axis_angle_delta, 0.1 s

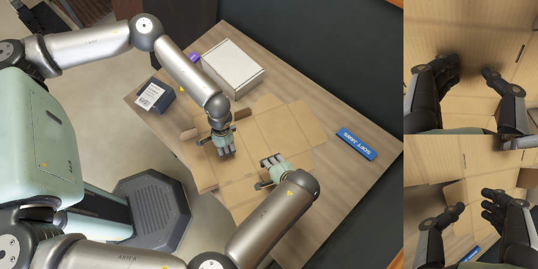R 655 -179 92, 0 47 -88, -1 88 47, 28, tips 0 -19 143, 23 26 146, 0 26 146, -23 26 146. L 541 -1 21, 0 0 -100, -1 100 0, 37, tips 0 28 145, 23 -28 147, 0 -27 147, -23 -27 146. Base. Camera 440 -352 967, 4 41 -91, 94 -33 -11

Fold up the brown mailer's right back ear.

right position: 0.0 -2.8 -2.5; rotation: 1.00 0.09 0.00 4.7; gripper: 3.5; thumb: 0.0 -0.8 0.2; index: 0.0 0.0 0.0; middle: 0.0 0.0 0.0; ring: 0.0 0.0 0.0
left position: -0.1 0.1 -1.0; rotation: 0.95 -0.22 -0.23 0.5; gripper: 3.9; thumb: 0.0 0.1 0.1; index: 0.0 -0.3 0.2; middle: 0.0 0.0 0.0; ring: 0.0 0.0 0.0
base: 0.0 0.0 0.0
